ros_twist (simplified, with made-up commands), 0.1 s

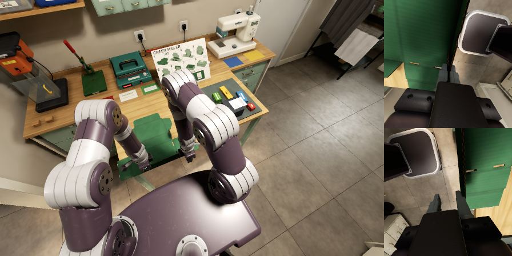R 303 -146 58, -1 0 -100, 100 -1 -1, 38. L 348 74 53, -1 1 -100, -100 1 1, 8. Base. Camera 5 -30 866, 48 -23 -84, -43 -90 0

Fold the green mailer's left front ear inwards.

right_twist: {linear: {x: 0.000, y: 0.000, z: 0.000}, angular: {x: 0.00, y: 0.00, z: 0.00}}
right_gripper: {position: 0.038}
left_twist: {linear: {x: -0.003, y: -0.003, z: 0.002}, angular: {x: 0.00, y: 0.00, z: 0.00}}
left_gripper: {position: 0.005}
cmd_vel: {linear: {x: 0.000, y: 0.000}, angular: {z: 0.00}}
